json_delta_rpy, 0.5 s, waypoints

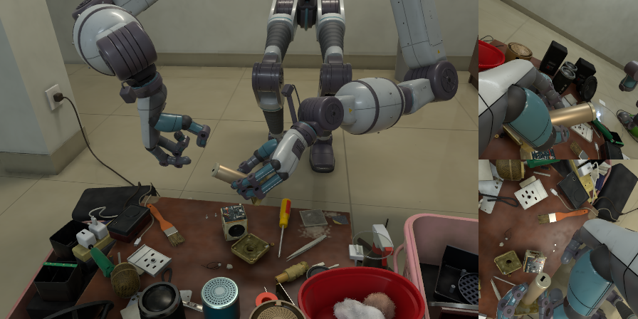R 751 -196 236, -18 77 -62, -15 -64 -76, 30, tips 24 23 134, 24 93 137, 9 54 92. L 740 -107 165, 20 -85 -49, -97 -25 4, 23, tips 21 -34 153, 30 -79 154, 6 -76 153. Camera 1415 37 648, -83 -18 -53, -18 98 -4

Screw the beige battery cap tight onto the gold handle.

{"right": {"position": {"x": -7.7, "y": -99.3, "z": 1.9}, "rotation": {"roll": 1.7, "pitch": -22.9, "yaw": 18.0}, "thumb": {"thumb_x": 0.1, "thumb_y": -0.2, "thumb_z": 0.0}, "index": {"index_x": 0.0, "index_y": 0.3, "index_z": 0.1}, "middle": {"middle_x": 0.0, "middle_y": 0.1, "middle_z": 0.5}}, "left": {"position": {"x": 36.7, "y": -70.8, "z": -8.0}, "rotation": {"roll": 18.8, "pitch": 14.0, "yaw": 15.2}, "grip": 0.07, "thumb": {"thumb_x": 2.6, "thumb_y": -35.5, "thumb_z": -12.2}, "index": {"index_x": -0.9, "index_y": 21.5, "index_z": -7.8}, "middle": {"middle_x": 0.4, "middle_y": 12.4, "middle_z": -5.4}}}
